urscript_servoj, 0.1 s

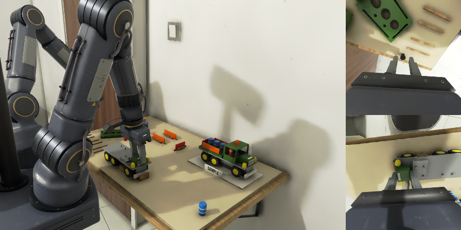R joints -14 16 5 134 -41 36 53, 328 -144 85, 15 0 -99, 1 100 0, 35. L joints 9 19 -9 118 -26 40 -73, 369 323 57, 0 0 -100, -97 -26 0, 31. Torso joints 434. Base. Camera -162 -840 531, 64 69 -33, 74 -67 2
servoj([-0.2443, 0.2729, 0.0957, 2.3383, -0.7217, 0.6337, 0.9317]) # right
rq_move(175) # right
servoj([0.1612, 0.3320, -0.1586, 2.0561, -0.4475, 0.6975, -1.2776]) # left
rq_move(184) # left
set_torso([0.434])
set_base([0.000, 0.000, 0.0000])

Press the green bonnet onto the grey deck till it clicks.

servoj([-0.2457, 0.2944, 0.0853, 2.3459, -0.7414, 0.6144, 0.9507]) # right
rq_move(198) # right
servoj([0.1651, 0.3439, -0.1608, 2.0572, -0.4504, 0.6838, -1.2769]) # left
set_torso([0.432])
set_base([0.000, 0.000, 0.0007])
